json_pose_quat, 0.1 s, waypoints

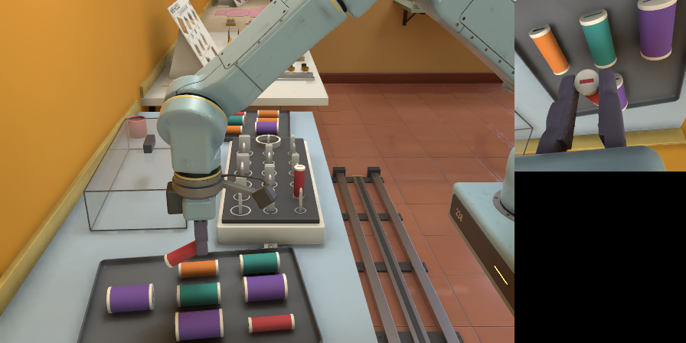R 634 156 111, 0 1 -100, -9 100 1, 19. Base. Camera 547 761 514, 1 -90 -43, -100 -1 0
{"arm": {"position": [0.634, 0.156, 0.111], "rotation": [0.003, -0.047, 0.999, 0.006], "gripper": 0.019}, "base": [0.000, 0.000, 0.000]}

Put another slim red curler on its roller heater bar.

{"arm": {"position": [0.593, 0.103, 0.141], "rotation": [-0.181, -0.032, 0.983, 0.003], "gripper": 0.010}}
